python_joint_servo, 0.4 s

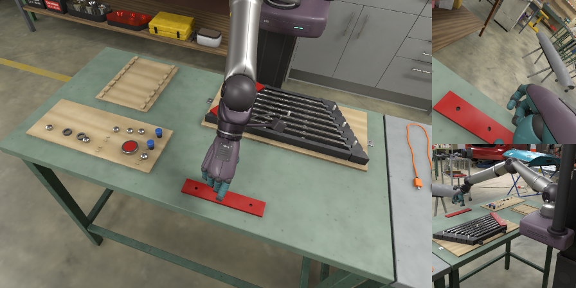R joints 13 75 35 46 -51 32 23, 816 23 921, -1 0 -100, 100 1 -1, 32, tips 16 14 108, 16 79 109, 6 43 74, -10 40 66, -21 39 59. Torso joints 760. Base. Camera 1173 93 1525, -61 -17 -77, -32 95 4
arm.servo_j([0.219, 1.303, 0.605, 0.809, -0.891, 0.557, 0.405])
arm.gripper.move(0.032)
arm.move_thumb(0.016, 0.014, 0.108)
arm.move_index(0.016, 0.079, 0.109)
arm.move_middle(0.006, 0.043, 0.074)
arm.move_ring(-0.010, 0.040, 0.066)
arm.move_little(-0.021, 0.039, 0.059)
torso.move(0.760)
base.move(0.000, 0.000, 0.000)

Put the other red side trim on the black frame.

arm.servo_j([0.210, 1.321, 0.588, 0.799, -0.897, 0.541, 0.417])
arm.gripper.move(0.033)
arm.move_thumb(0.015, 0.014, 0.108)
arm.move_index(0.016, 0.080, 0.109)
arm.move_middle(0.006, 0.044, 0.073)
arm.move_little(-0.021, 0.040, 0.059)
